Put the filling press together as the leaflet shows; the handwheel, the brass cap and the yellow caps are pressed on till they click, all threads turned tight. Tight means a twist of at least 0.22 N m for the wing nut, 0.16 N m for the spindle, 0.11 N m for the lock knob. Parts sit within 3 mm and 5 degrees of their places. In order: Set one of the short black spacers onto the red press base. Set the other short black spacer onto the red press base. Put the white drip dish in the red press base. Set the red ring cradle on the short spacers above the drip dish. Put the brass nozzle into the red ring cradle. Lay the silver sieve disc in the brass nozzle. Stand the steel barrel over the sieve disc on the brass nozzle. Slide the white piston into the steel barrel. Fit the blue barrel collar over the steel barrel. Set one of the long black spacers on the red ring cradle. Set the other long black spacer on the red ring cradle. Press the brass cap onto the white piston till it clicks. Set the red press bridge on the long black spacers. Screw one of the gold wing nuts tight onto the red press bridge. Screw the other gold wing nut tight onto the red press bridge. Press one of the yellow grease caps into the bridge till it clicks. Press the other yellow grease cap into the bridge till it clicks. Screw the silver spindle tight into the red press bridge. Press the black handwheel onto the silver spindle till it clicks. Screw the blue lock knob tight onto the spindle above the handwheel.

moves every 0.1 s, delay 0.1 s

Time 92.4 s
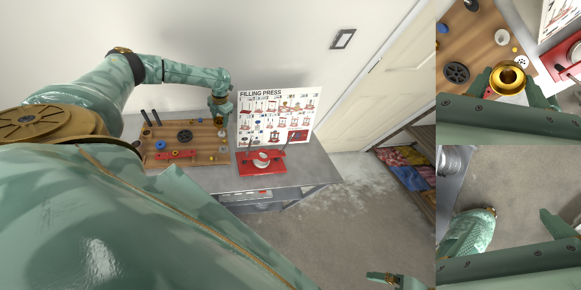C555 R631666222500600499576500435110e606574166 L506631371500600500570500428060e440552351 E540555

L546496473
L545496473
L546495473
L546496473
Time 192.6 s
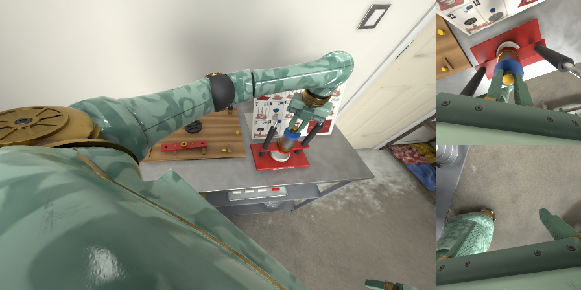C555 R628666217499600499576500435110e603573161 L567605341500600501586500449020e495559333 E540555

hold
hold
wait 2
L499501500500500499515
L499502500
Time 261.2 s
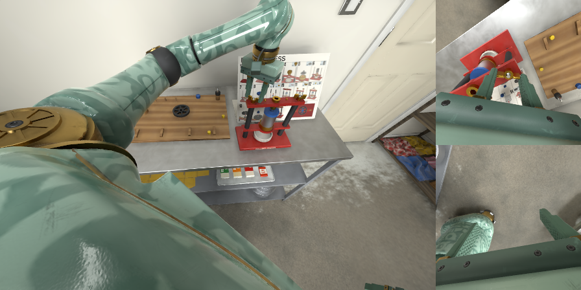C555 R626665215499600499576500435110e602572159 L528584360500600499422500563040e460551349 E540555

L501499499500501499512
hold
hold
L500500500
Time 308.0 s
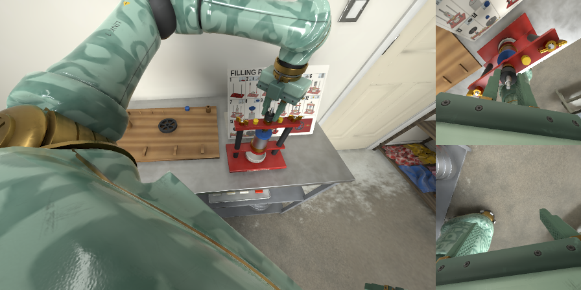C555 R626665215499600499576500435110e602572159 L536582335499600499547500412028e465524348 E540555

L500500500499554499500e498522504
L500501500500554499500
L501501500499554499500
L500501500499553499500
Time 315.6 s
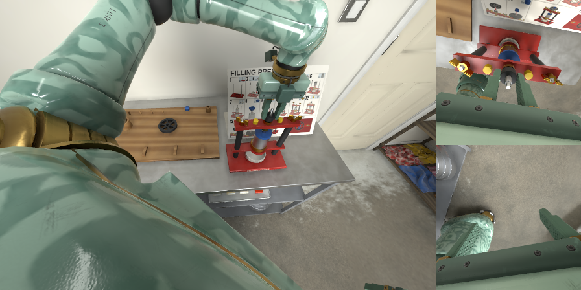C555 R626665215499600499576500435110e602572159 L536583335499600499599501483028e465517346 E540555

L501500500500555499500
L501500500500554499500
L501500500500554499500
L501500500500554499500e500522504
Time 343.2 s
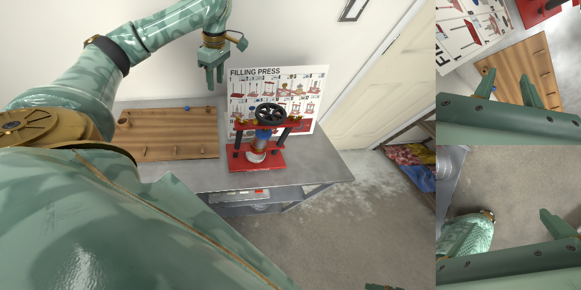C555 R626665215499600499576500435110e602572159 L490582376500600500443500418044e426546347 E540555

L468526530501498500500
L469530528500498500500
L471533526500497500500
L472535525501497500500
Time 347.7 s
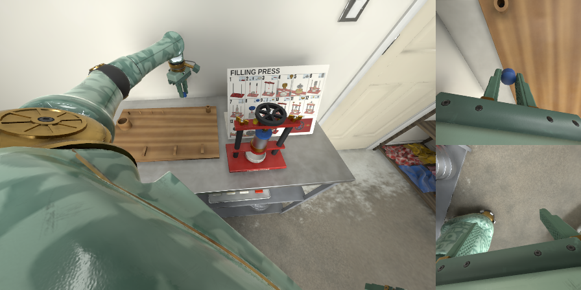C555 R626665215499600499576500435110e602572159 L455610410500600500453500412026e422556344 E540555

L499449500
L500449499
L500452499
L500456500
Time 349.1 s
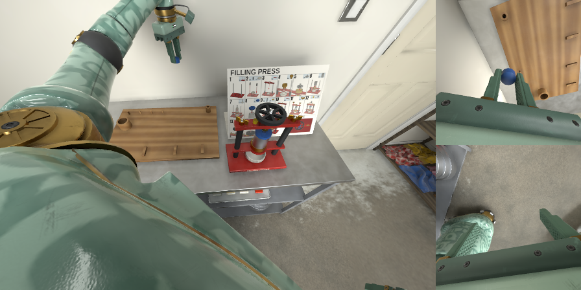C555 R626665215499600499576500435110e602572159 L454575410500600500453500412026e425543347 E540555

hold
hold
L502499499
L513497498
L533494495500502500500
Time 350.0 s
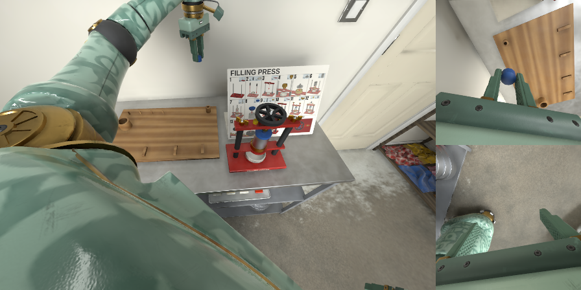C555 R626665215499600499576500435110e602572159 L494568397500600501444500417026e440536350 E540555

L609479423500509499500e549470500
L600484403499509499500e547466495
Re500500500 L576493397499507500500e538468491
Re500499500 L548501407499504499500e526473491
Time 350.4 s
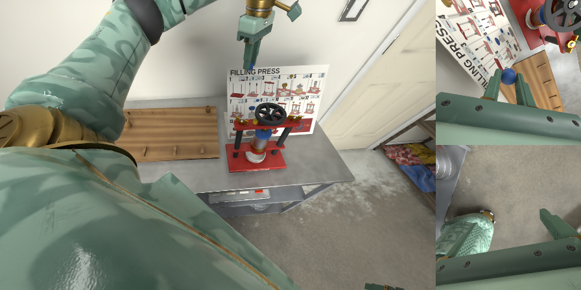C555 R626665215499600499576500435110e602572159 L529563361499600502436501423026e459522348 E540555

L524507427498502499500e515479492
L511508446e509485494
L504507465e504493497
L501504481e502498499
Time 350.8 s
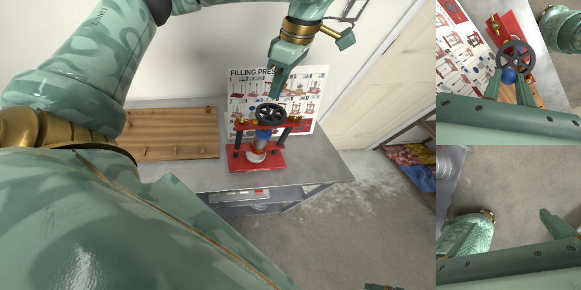C555 R626665215499600499576500435110e602572159 L536566335500600501435500424026e464516346 E540555

L500501493e500500500
Le500500500
hold
hold
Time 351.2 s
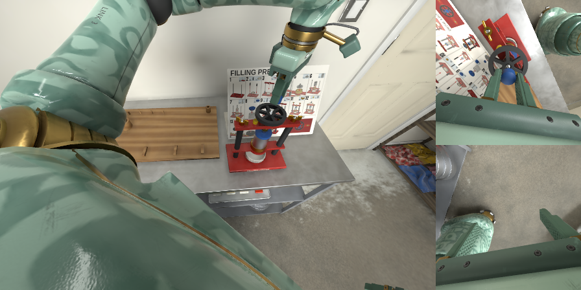C555 R626666215499600499576500435110e602572159 L536567334500600500435500424026e465516346 E540555

L500507500
L499513501
L499509501
hold
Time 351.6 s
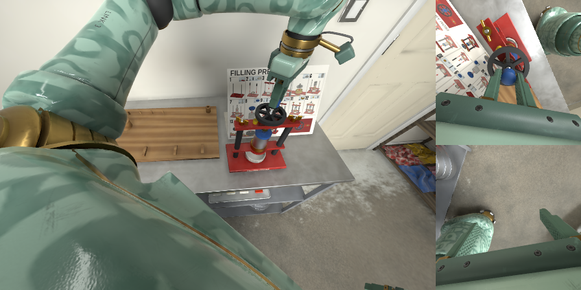C555 R626666215499600499576500435110e602572159 L536570335500600500435500424026e464518346 E540555

L500500499
hold
hold
L499502500
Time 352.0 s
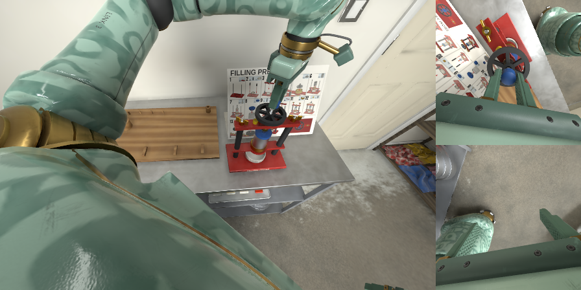C555 R626666215499600499576500435110e602572159 L536570335500600500435500424026e464518346 E540555

L499503499
L500504499
L500504499
L500505499
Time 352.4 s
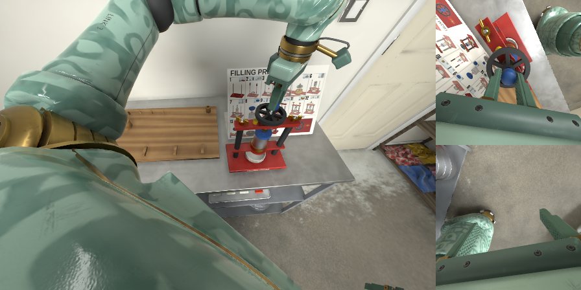C555 R626666215499600499576500435110e602572159 L536572334500600500435500424026e465519347 E540555

L499505500
L499504500
L500504500
L500505500
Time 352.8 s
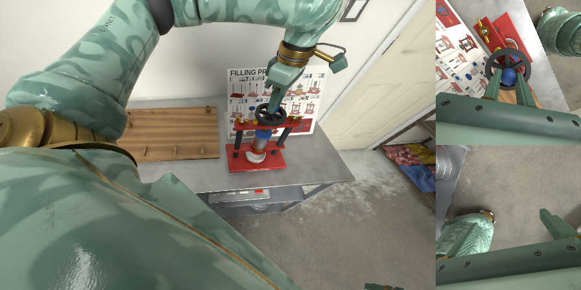C555 R626666215499600499576500435110e602572159 L536574334500600500435500424026e465520347 E540555

L500500500
hold
hold
hold
hold
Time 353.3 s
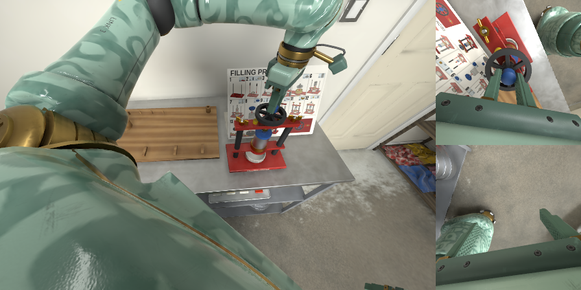C555 R626666215499600499576500435110e602572159 L536574334500600500435500424026e465520347 E540555

hold
L500499499
L499498499
L499497500
L499497500
hold
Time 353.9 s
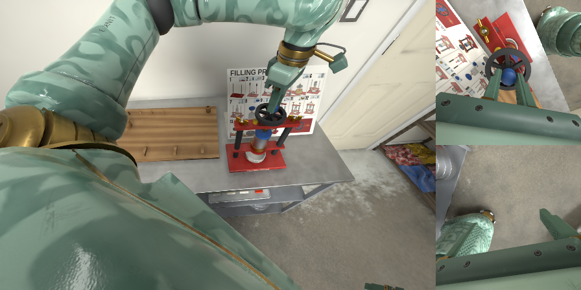C555 R626666215499600499576500435110e602572159 L536574334500600500435500424026e464520347 E540555

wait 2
L500501500
L500503500
L500504500
L500504500
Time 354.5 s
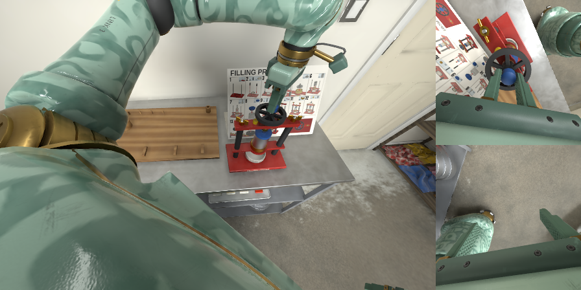C555 R626666215499600499576500435110e602572159 L536574334500600500435500424026e464520347 E540555

L500505499
L500500500
hold
hold
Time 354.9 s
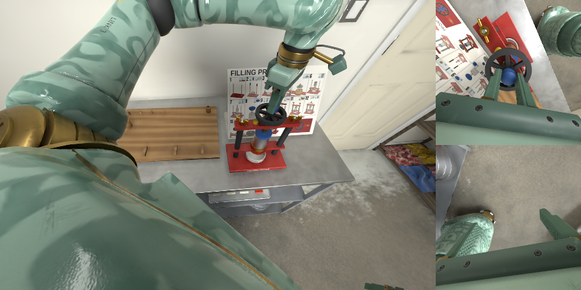C555 R626666215499600499576500435110e602572159 L536574334500600500435500424026e465520347 E540555

hold
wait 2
L499498499
L499497499
L499497500
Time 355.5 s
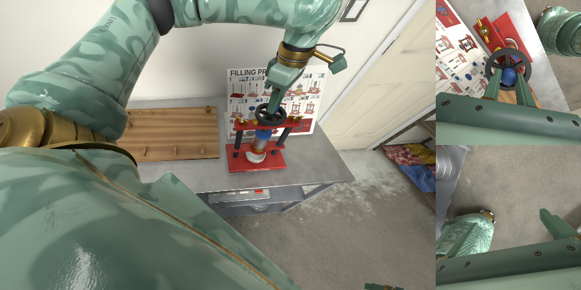C555 R626666215499600499576500435110e602572159 L536574334500600500434500424026e464520347 E540555

hold
L500499500
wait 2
L500501499
L500503499
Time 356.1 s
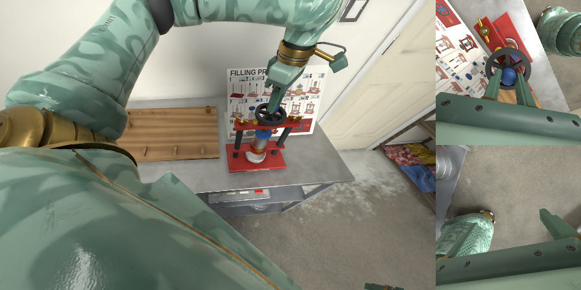C555 R626666215499600499576500435110e602572159 L536574334500600500435500424026e464520347 E540555

L500505500
L500505500
L500500500
hold
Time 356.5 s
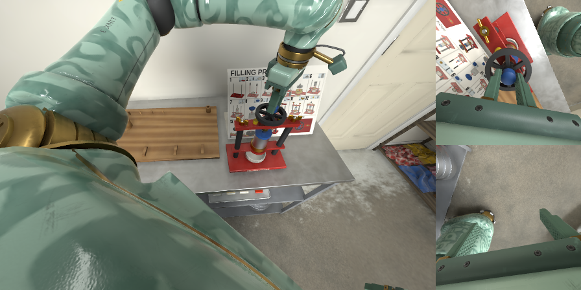C555 R626666215499600499576500435110e603572159 L536574335500600500435500424026e465520347 E540555

hold
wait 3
L500498499
L500496499
hold
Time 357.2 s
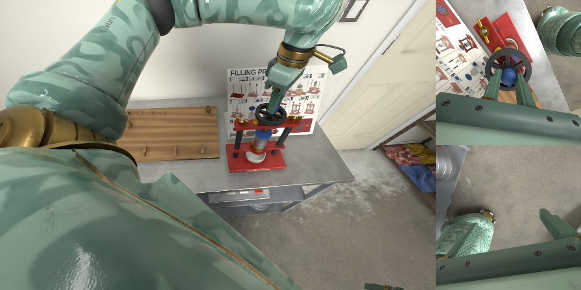C555 R626666215499600499576500435110e602572159 L536574334500600500435500424026e465520347 E540555

hold
hold
L499501500
L499503500
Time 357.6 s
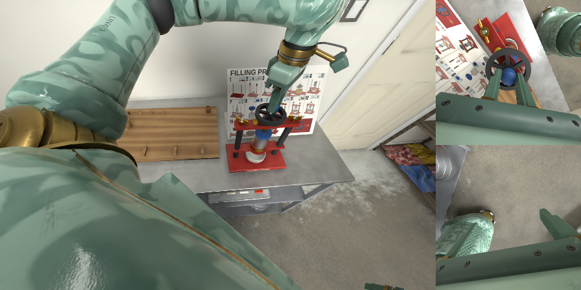C555 R626666215499600499576500435110e602572159 L536574334500600500435500424026e465520347 E540555

L499504500
L500504500
L500505499
L500499500
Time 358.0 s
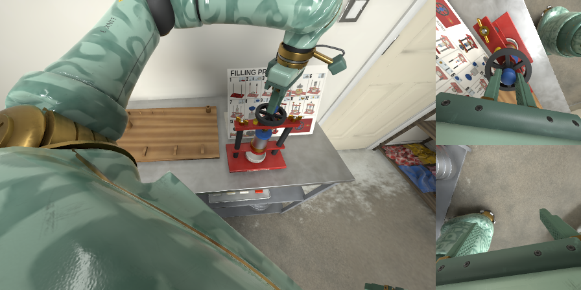C555 R626666215499600499576500435110e603572159 L536576334500600500435500424026e465521347 E540555

L500495500
hold
hold
hold
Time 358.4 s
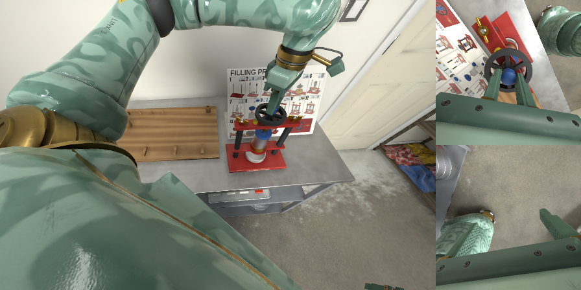C555 R626665215499600499576500435110e602572159 L536575334500600500435500424026e464521347 E540555

hold
hold
hold
L499500499
L499501499
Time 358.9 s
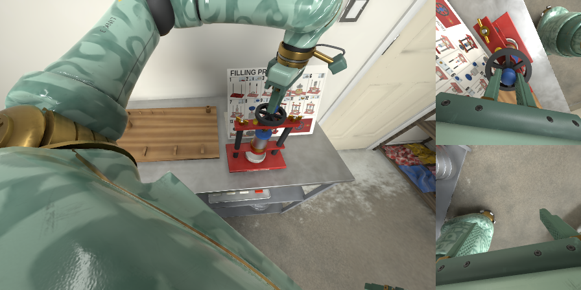C555 R626666215499600499576500435110e602572159 L536574334500600500435500424026e464520347 E540555

L499502500
L499503500
L500503500
L500503499
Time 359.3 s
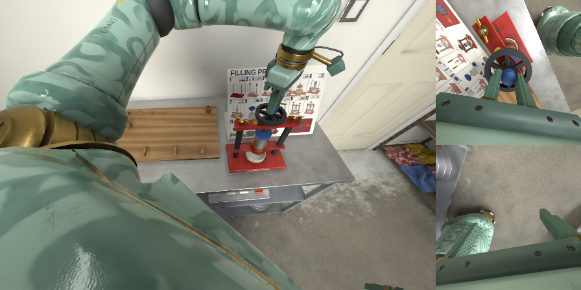C555 R626666215499600499576500435110e602572159 L536576334500600500435500424026e464521347 E540555

L500502499
L500502499
hold
L500500500
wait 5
L500500499500503500500
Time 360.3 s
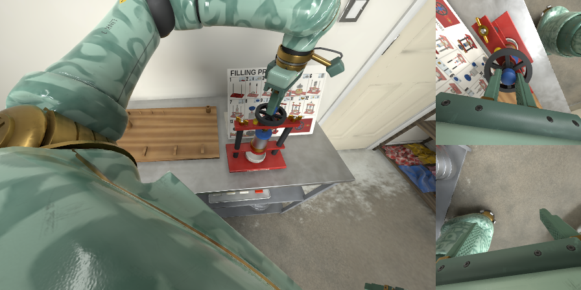C555 R626666215499600499576500435110e602572159 L536576335500600500435500424026e464521347 E540555

L500500499500517500500
L500500499500532500500
L500500499500543500500
L500500499500550500500
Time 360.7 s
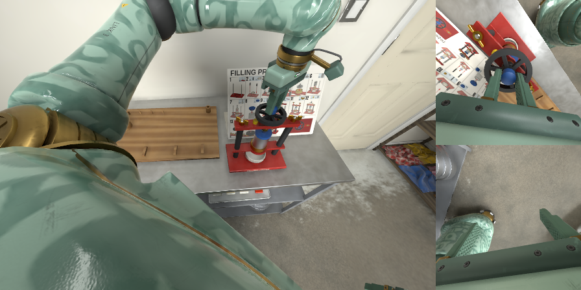C555 R626665215499600499576500435110e602572159 L536576334500600500409500458026e465525348 E540555

L500500499500552500500
L500500499500551499500
L500500500500551499500
L500500500500551500500
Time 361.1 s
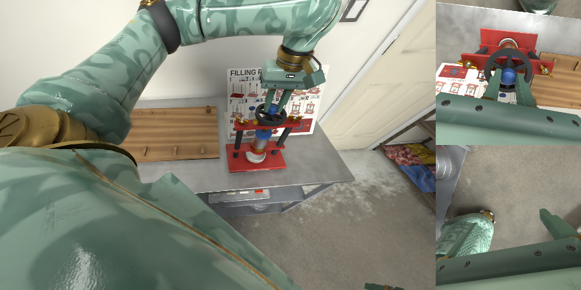C555 R626665215499600499576500435110e602572159 L536576334500600500403500525026e466533349 E540555

L500500499500552500500
L500500499500551499500
L500500499500551499500
L501500499500551500500
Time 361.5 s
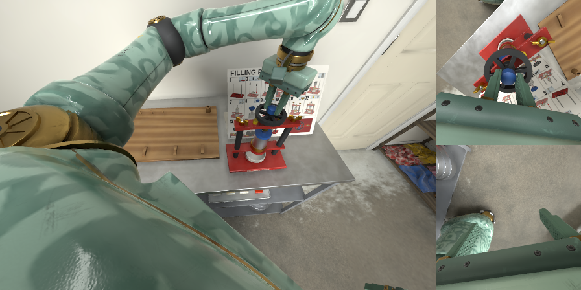C555 R626665215499600499576500435110e602572159 L536576334500600500449500586026e467540349 E540555

L501501499499552500500e503512499
L501501499499544499510e500505500
L501500499500506499500
L500500499500464500500
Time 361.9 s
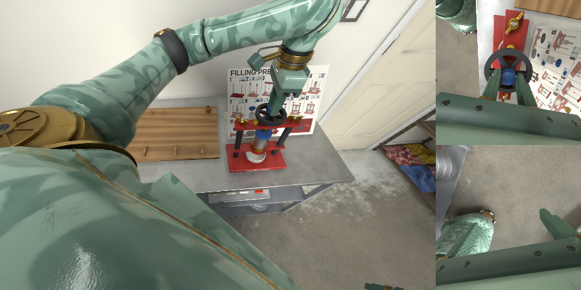C555 R626665215499600499576500435110e602572159 L536576334500600500506500600036e468541349 E540555

L499499500500446500500
L499499500500443500500
L500499500500442500500
L500499500500443500500
